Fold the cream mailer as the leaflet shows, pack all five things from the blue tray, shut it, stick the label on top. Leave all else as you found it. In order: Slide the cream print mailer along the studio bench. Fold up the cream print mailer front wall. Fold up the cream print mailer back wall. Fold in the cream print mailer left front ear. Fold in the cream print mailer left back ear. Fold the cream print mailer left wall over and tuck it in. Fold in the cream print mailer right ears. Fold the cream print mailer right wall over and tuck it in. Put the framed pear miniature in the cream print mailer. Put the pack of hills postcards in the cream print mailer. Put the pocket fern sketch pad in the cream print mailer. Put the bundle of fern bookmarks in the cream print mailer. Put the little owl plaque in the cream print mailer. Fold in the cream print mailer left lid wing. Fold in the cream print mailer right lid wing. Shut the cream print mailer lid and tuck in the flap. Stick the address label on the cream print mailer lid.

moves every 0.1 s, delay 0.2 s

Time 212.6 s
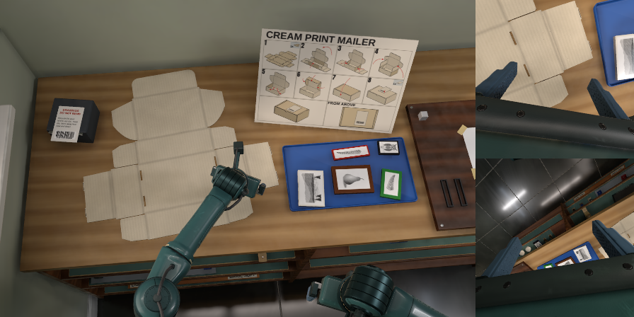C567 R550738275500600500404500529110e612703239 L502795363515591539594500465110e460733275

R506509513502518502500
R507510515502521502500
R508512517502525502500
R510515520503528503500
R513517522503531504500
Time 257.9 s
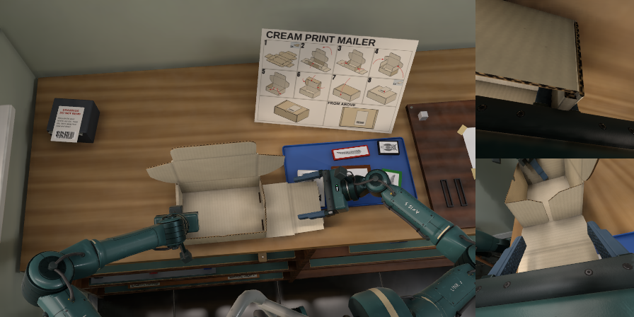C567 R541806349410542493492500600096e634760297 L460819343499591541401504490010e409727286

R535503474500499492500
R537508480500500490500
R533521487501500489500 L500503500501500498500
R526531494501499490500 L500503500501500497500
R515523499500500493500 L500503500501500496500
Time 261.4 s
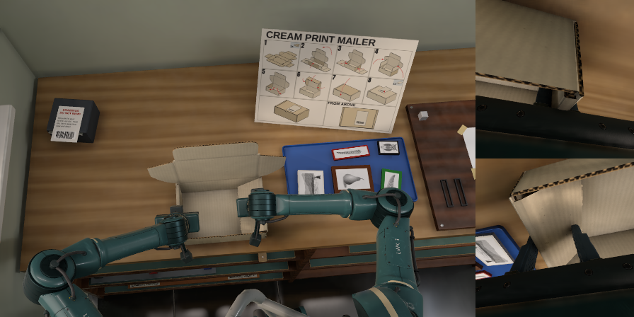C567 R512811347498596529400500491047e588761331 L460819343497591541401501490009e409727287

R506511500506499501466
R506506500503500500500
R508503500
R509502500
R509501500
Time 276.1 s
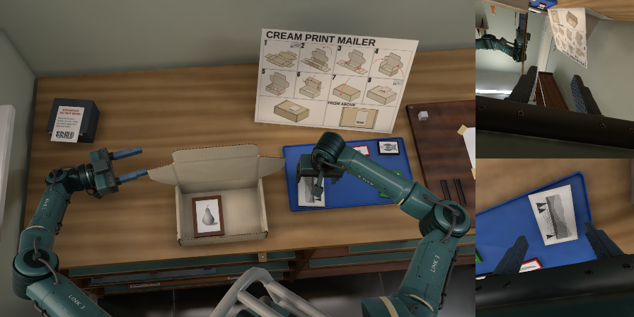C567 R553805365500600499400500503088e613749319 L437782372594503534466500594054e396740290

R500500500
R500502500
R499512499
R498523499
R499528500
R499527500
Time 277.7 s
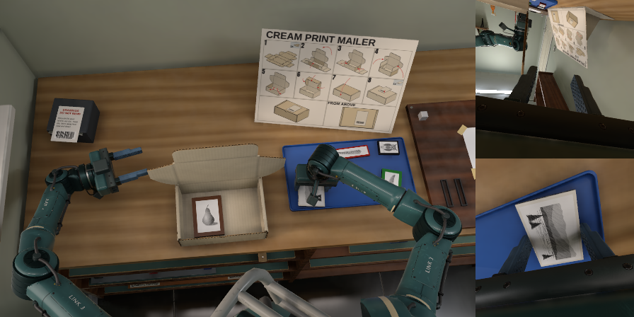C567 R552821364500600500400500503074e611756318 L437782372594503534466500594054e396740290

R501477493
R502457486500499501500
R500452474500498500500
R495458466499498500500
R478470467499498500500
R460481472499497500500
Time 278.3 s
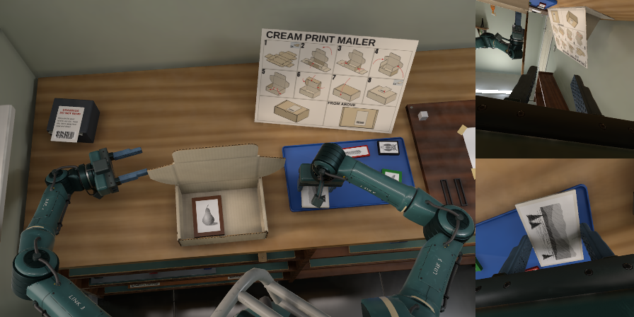C567 R553806358500600501400500502074e616750317 L437782372594503534466500594054e396740290

R448491480499497499500
R444496488500497500500
R442499493500497501500
R442501495500497500500
R442502498500498500500
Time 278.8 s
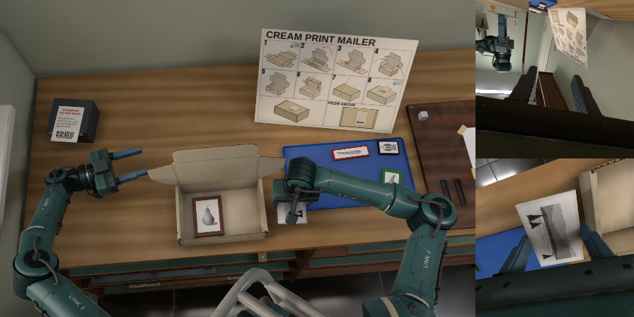C567 R532797345500600500400500497074e603749325 L437782372594503534466500594054e396740290

R442501500500498501500
R442502500500497501500
R442502500501497501500
R442502501501498501500
R446502501
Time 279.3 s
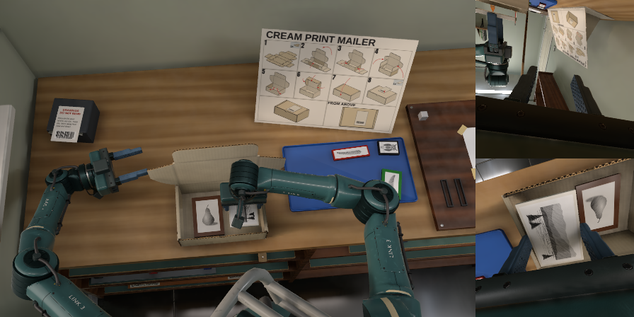C567 R500798343500600499400500492074e573750331 L437782372594503534466500594054e396740290

R467501501
R489500501
hold
hold
R500516500
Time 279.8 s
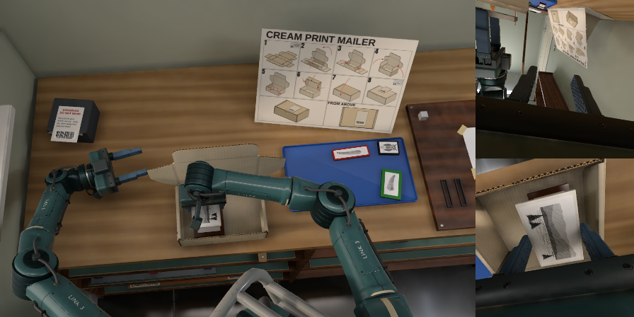C567 R478798343500600500400500490074e552747329 L437782372594503534466500594054e396740290

R501532500e499519495
R501539500
R500536500500499500500
R500526500
R500516500
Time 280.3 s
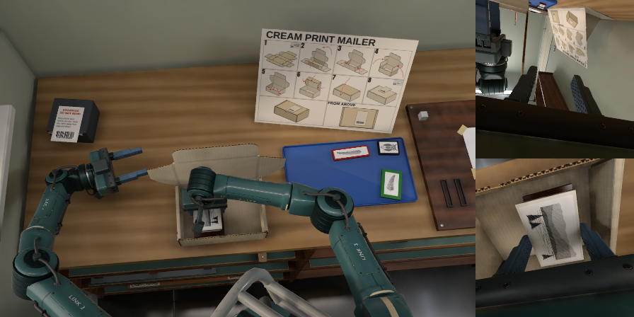C567 R478810343500600499400500491074e552754327 L437782372594503534466500594054e396740290

R500509500
R500505500500500500514
R501502500500500500510
hold
hold
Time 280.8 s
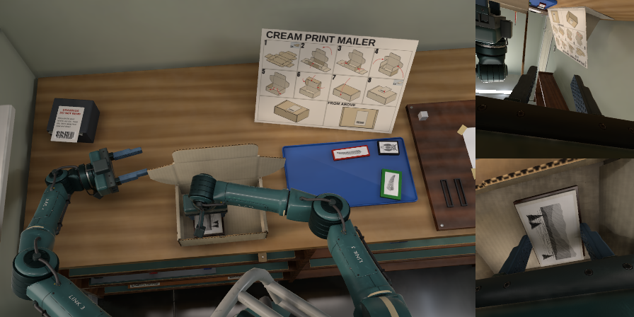C567 R478819343500600500401500490076e551757326 L437782372594503534466500594054e396740290

R500498500
R500488500
R500474500
R501457500
R506447500500501500488
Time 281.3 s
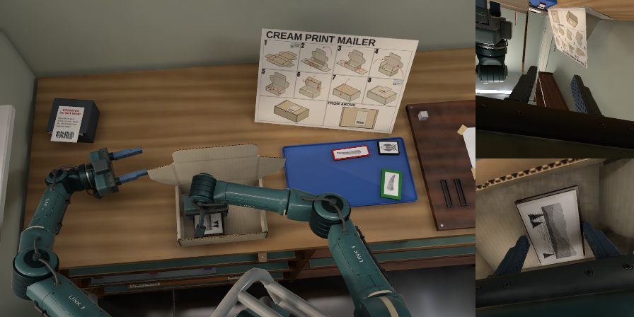C567 R478817343500600500401500490084e552756326 L437782372594503534466500594054e396740290

R524455500
R544470500500502499500e543493509
R557486501500503499500e555502505
R562498501499504500500
R563504500499504500500
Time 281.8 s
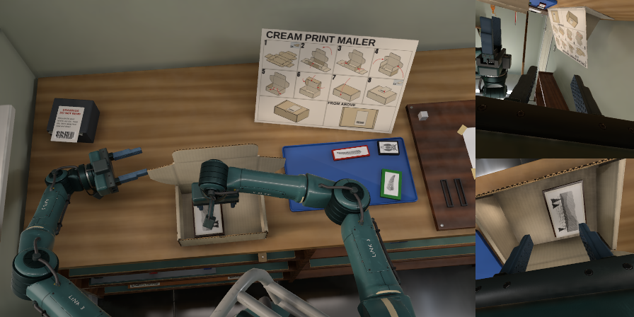C567 R489794343500600500400500491072e563747331 L437782372594503534466500594054e396740290

R563506500499504499500
R564506501499504499500
R563506503499504500500
R563507506500504500500
R562507509500504499500
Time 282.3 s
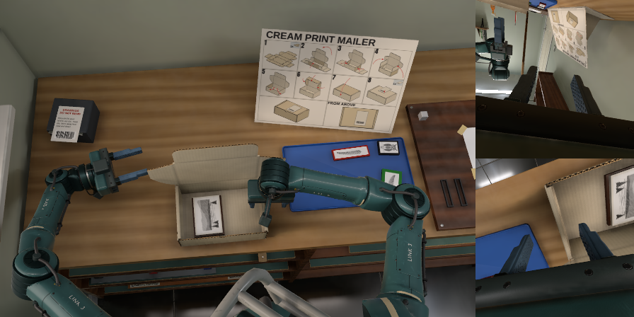C567 R523795344500600500400500499072e596749328 L437782372594503534466500594054e396740290

R561507513499504499500
R560508516499503500500
R560508518500504500500
R560508519500504499500
R559508519500504499500
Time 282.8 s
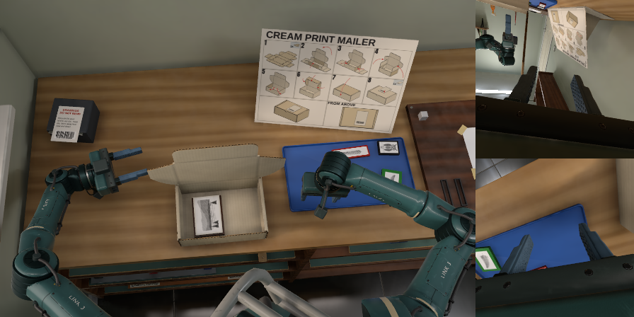C567 R556798350500600500400500506072e622747313 L437782372594503534466500594054e396740290

R559507519501504500500
R559507519501504500500
R559508519500504500500
R559508519500504499500
R555507517501503499500
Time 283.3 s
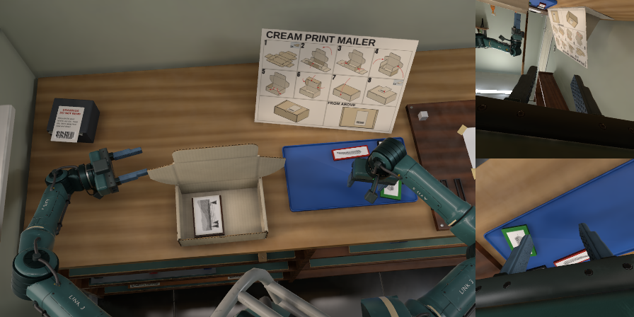C567 R589802361500600500401500513072e634744301 L437782372594503534466500594054e396740290

R534504510
R511501503500501500500
hold
hold
hold
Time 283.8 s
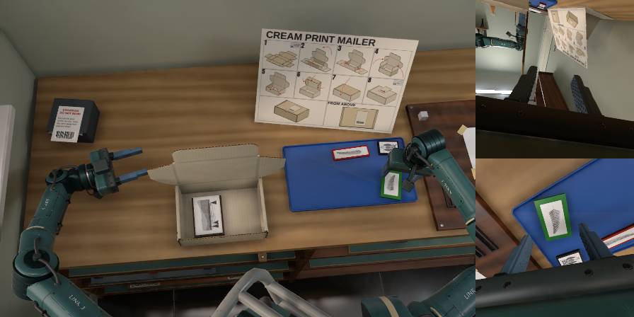C567 R611805368499600500402499518072e637743297 L437782372594503534466500594054e396740290

hold
R499512500
R500525500
R501530500
R500527500
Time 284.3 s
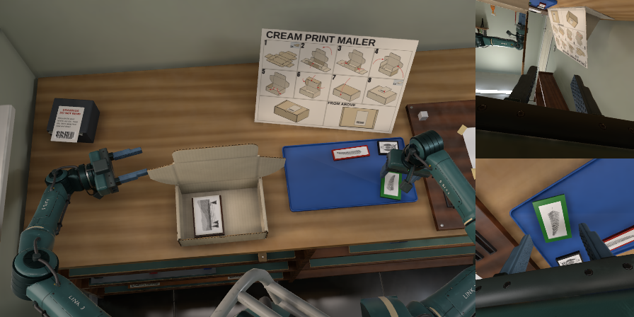C567 R611809368500600500402500518072e636744298 L437782372594503534466500594054e396740290

R500520500
R500514500
R500508500
R500505500500500500476
hold
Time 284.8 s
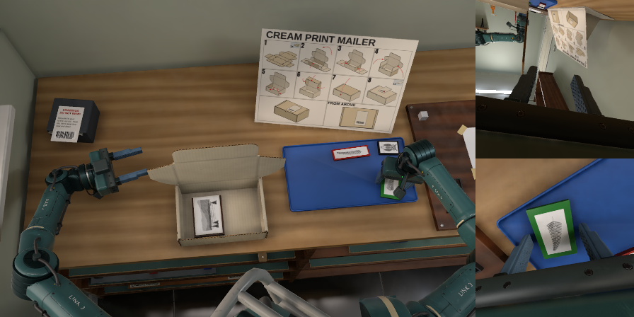C567 R611820368500600500402500518072e635748299 L437782372594503534466500594054e396740290

hold
hold
hold
hold
R500495500
R500474500
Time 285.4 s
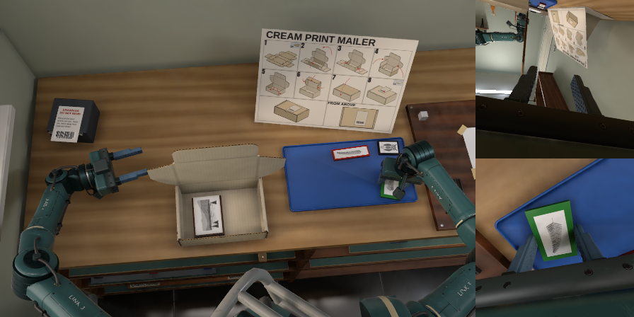C567 R611821368500600500402500518057e635748299 L437782372594503534466500594054e396740290

R497452499
R488446496500498500500
R476454492500496500500
R460471487500495500500
R448487483499495500500
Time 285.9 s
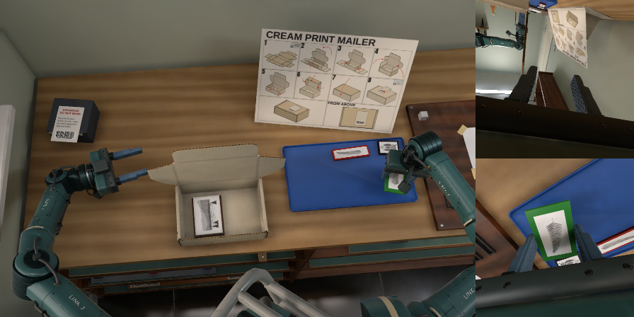C567 R609804367500600500401500517057e637743297 L437782372594503534466500594054e396740290

R443496482499496500500
R441500482499496500500e486504518
R442501482499495500500e483504521
R442500482500495501500
R442501482500496501500
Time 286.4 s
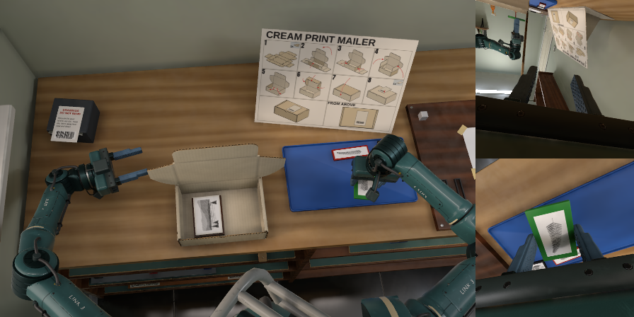C567 R582796358501600500400501508057e633743303 L437782372594503534466500594054e396740290

R442501482500496500500
R442501484500495500500
R442501487500495500500
R441501490500496500500
R440501493500496501500
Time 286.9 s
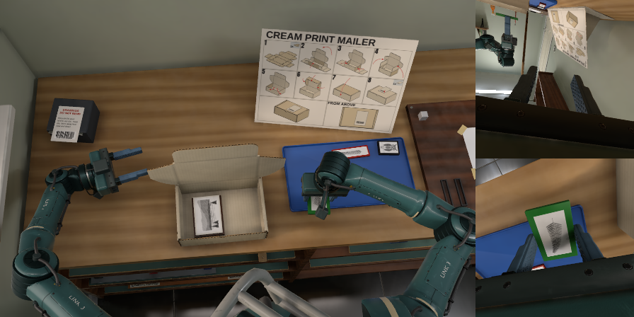C567 R550797348501600500400501500057e617748317 L437782372594503534466500594054e396740290

R440502497500495501500
R440503500500495500500
R440503502
R444503502500499501500
R465502501
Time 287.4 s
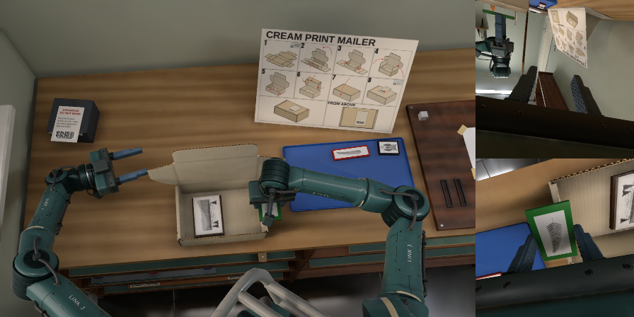C567 R517798345501600500400501491057e589751329 L437782372594503534466500594054e396740290

R489500501
hold
hold
R500519500
R500538500
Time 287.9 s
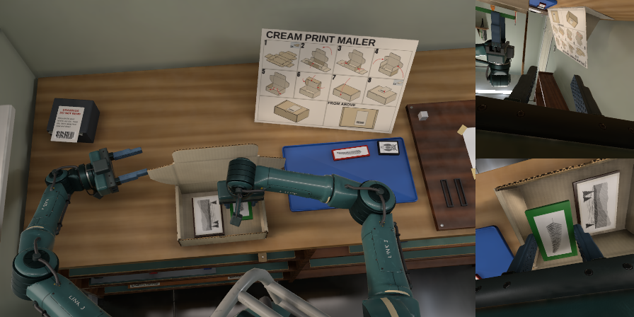C567 R501798345500600500400500490057e575750331 L437782372594503534466500594054e396740290

R501545501
R501542501
R500531500
R500517500
R500508500
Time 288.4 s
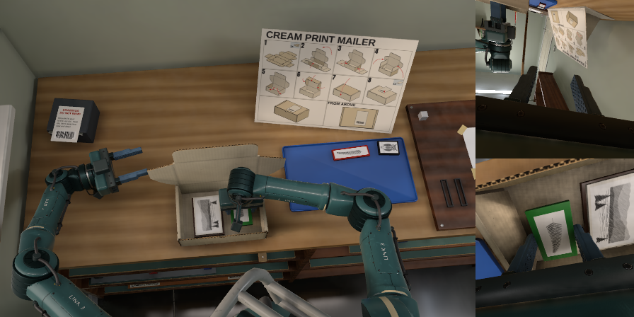C567 R501816346500600499400500490057e574758329 L437782372594503534466500594054e396740290

R500504500501500500515
R500502500500500500510
hold
R500500500500500500500
R500498500
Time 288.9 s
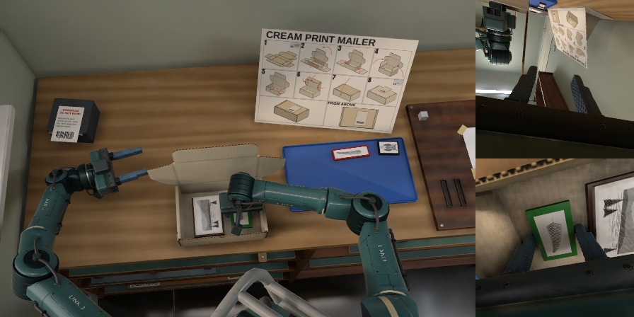C567 R501821345500600500400500490066e574760328 L437782372594503534466500594054e396740290

R500488500
R500474500
R500458500
R503447499500500500478e504479507
R519450497e518482504
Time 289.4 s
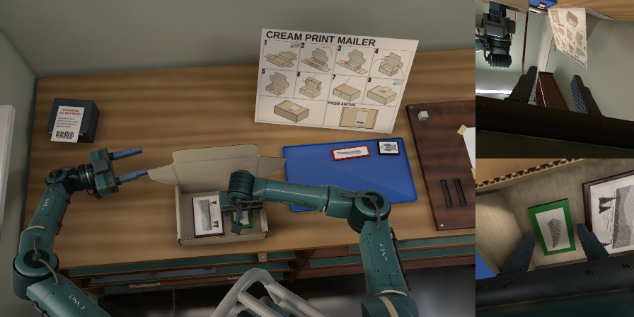C567 R501816345500600500400500490067e575758329 L437782372594503534466500594054e396740290

R537462495
R550481495
R557497495
R560506499499503499500
R560508507499509500500
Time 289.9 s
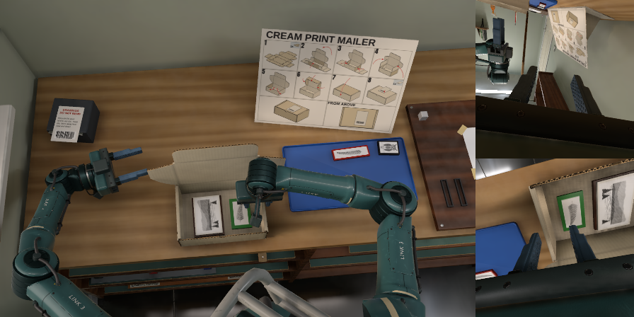C567 R515794344500600501400500490045e589749330 L437782372594503534466500594054e397740290

R556509519499521500500
R552509529499533499500
R547509537500538499500
R543509542500538500500
R541509544500538500500
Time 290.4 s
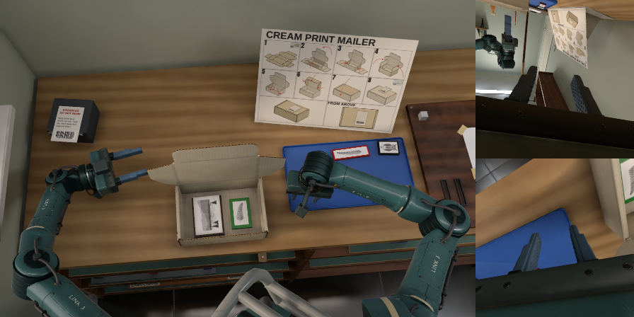C567 R546798351500600500402500521045e614749319 L437782372594503534466500594054e396740290

R541508545500538500500
R541508545501538500500
R540508545501538500500
R540507546501538499500
R537507543501535499500
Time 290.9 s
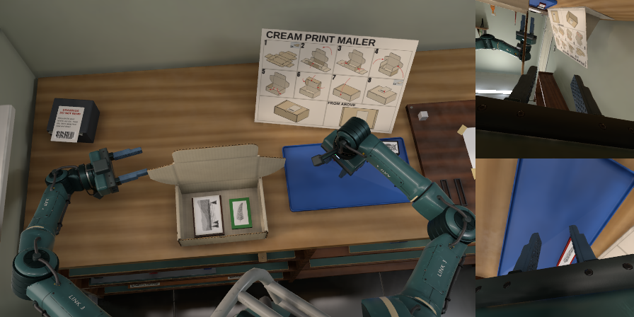C567 R569802375500600499441500581045e617749317 L437782372594503534466500594054e396740290

R522505526501522500500
R507501509
R500499501
hold
hold
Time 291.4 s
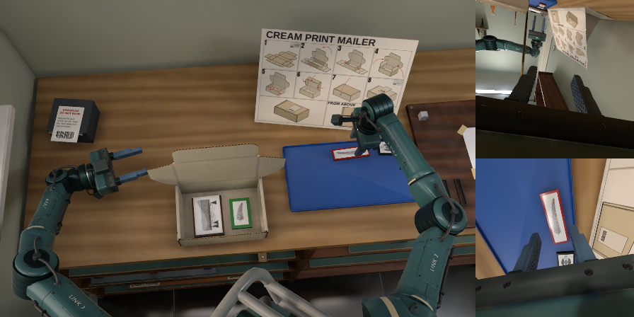C567 R584806392499600500486500599045e610748321 L437782372594503534466500594054e396740290

hold
R500512501
R500524501
R500529500
R500528500
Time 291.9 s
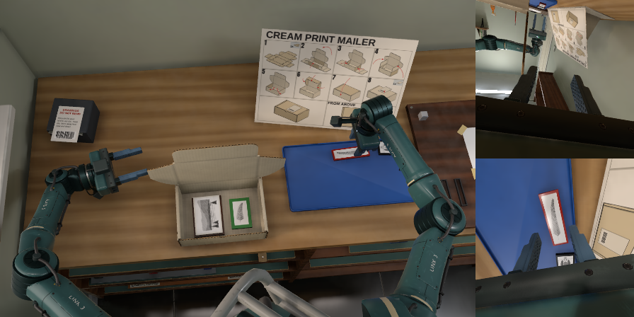C567 R584809392500600500485500599045e610749321 L437782372594503534466500594054e396740290

R500521500
R501514500
R501508501
R500504500500500500480
R499502500
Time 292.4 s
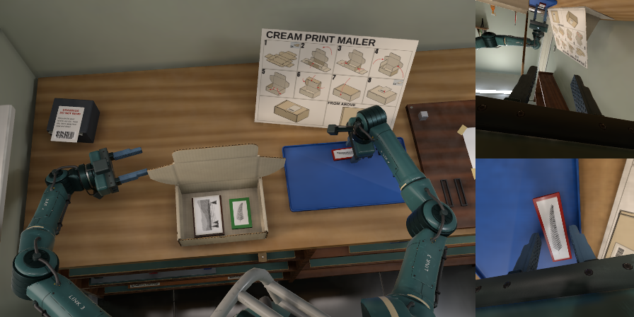C567 R584820392500600500485500599045e607754321 L437782372594503534466500594054e396740290

hold
hold
R500496499
R500475496
R500453492500498500500
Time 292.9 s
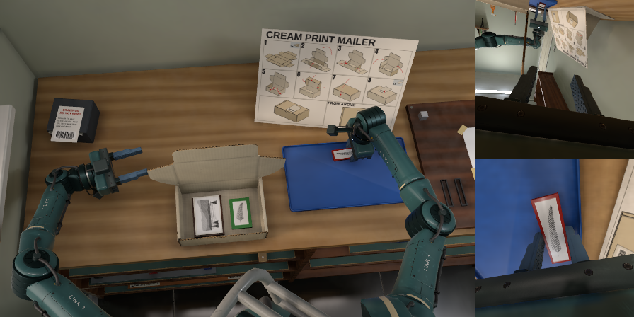C567 R584821392500600500485500599034e607754321 L437782372594503534466500594054e396740290

R495447482500490500500
R487455472499480500500
R475471464499474500500
R464485459499472500500
R459495457499472499500
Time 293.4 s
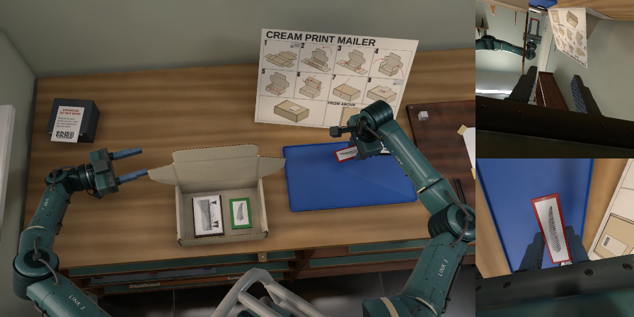C567 R580799382500600501465499594034e617747318 L437782372594503534466500594054e397740290

R457499458499472500500
R456501458499472500500
R455501458499472500500
R454501460499472500500
R452501464499472500500
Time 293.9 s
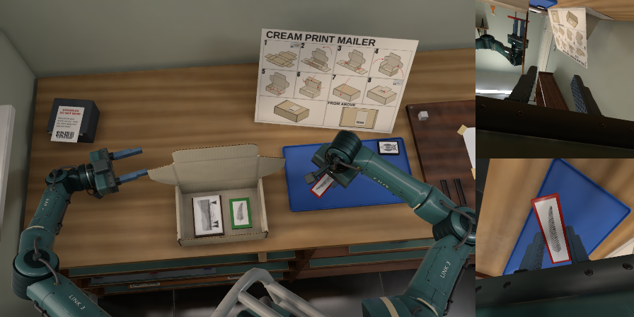C567 R557796359500600501423500564034e619747316 L437782372594503534466500594054e397740290

R448501470499472500500
R445502477500472500500
R443502486500472500500
R442502494500474501500
R441501499500481501500
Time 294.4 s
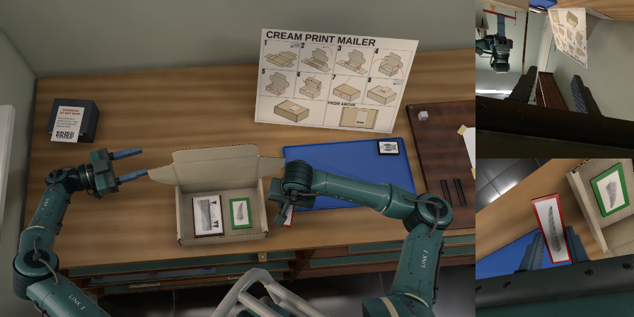C567 R530797343501600500401501515034e604750324 L437782372594503534466500594054e396740290

R440502501500489500500
R440502502
R441502503
R441501504
R445501503e446498492
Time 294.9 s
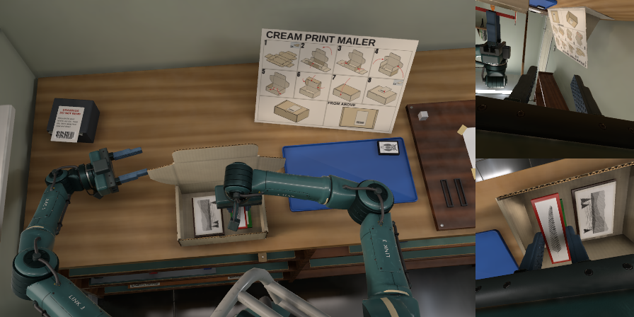C567 R497798342501600499401501490034e573750331 L437782372594503534466500594054e396740290

R466501502501500501500
R489501501
hold
hold
hold
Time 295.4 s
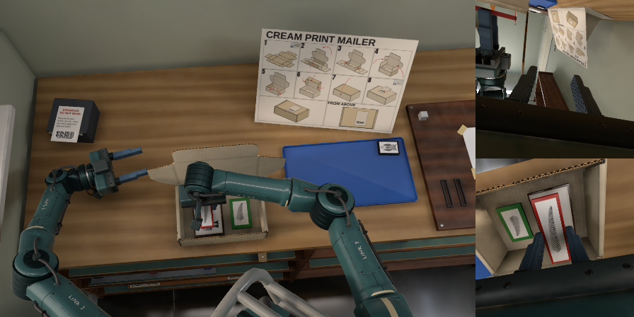C567 R478799343500600500401500490034e551749329 L437782372594503534466500594054e396740290

hold
R500514500
R500527500
R500532500
R500531501
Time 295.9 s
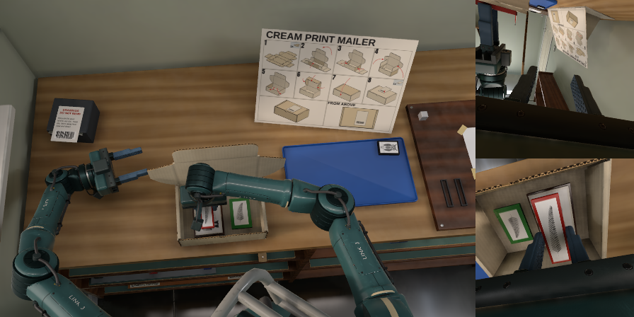C567 R478803343500600500401500490034e552750329 L437782372594503534466500594054e396740290

R500524500
R500515500
R500509500
R500505500500500500514
R500502500500500500510
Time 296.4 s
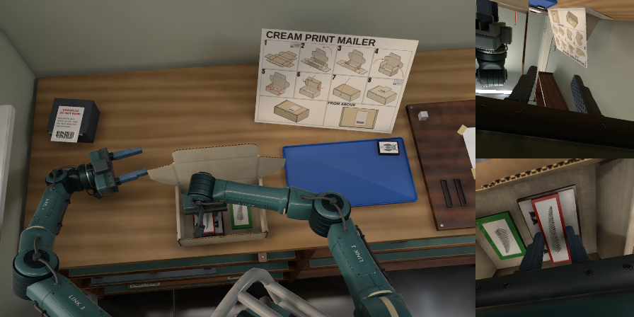C567 R478816343500600500401500490034e551756327 L437782372594503534466500594054e396740290

hold
hold
R501497500
R501487500
R500474500
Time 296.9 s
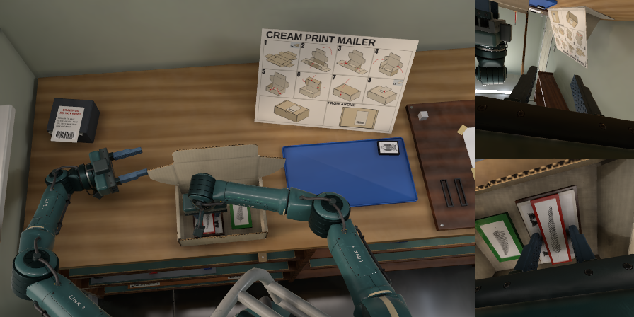C567 R478816343500600500401500490044e551756326 L437782372594503534466500594054e396740290

R502458500
R509449499500500500528
R528459499e528488509
R548477498
R559492497
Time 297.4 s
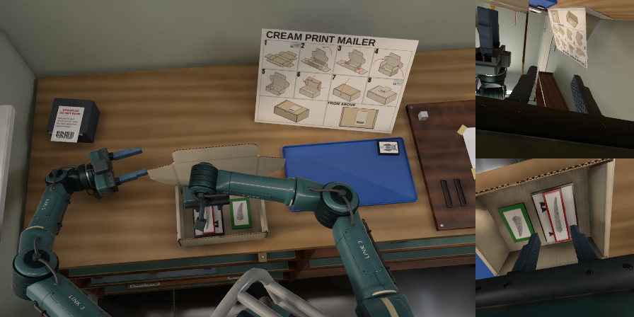C567 R481797343500600501401500490052e554748330 L437782372594503534466500594054e396740290

R562501497499502500500
R563505497499509500500
R562505498499518499500
R562506500499532499500
R562506503499544500500
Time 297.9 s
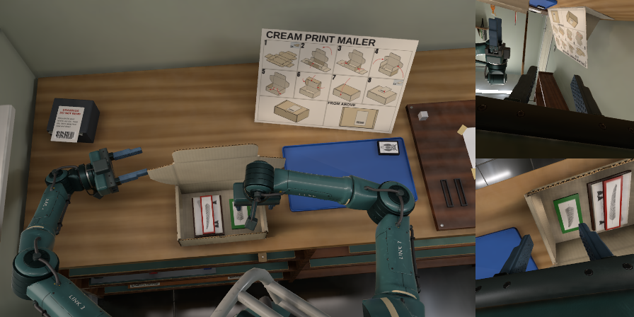C567 R514794342499600501400499499072e584749330 L437782372594503534466500594054e397740290

R561506510499549500500
R559507518499550500500
R555507525499550500500
R552506531499549500500
R551506535499549499500
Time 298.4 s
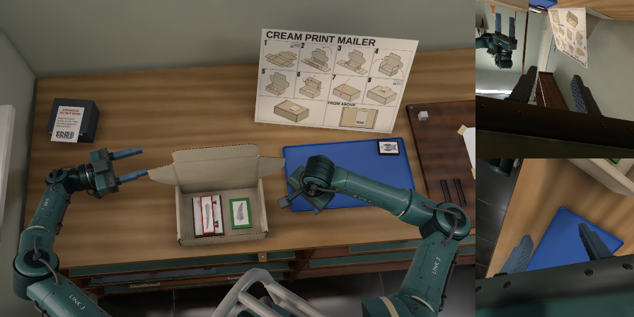C567 R547797348499600500434499575072e613751319 L437782372594503534466500594054e397740290

R550507536500550499500
R550507536501550500500
R550506536500549500500
R550506536500549500500
R549506536501549499500
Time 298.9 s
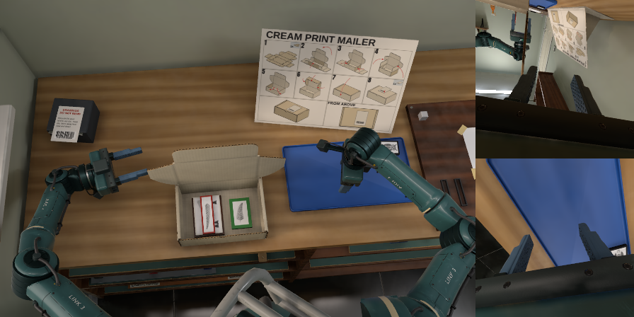C567 R575801367500600500523500597072e623750311 L437782372594503534466500594054e397740290

R550506536500549499500
R549506536500548500500
R544505533501544500500
R539505530501540499500
R530503524501531499500 L500500500
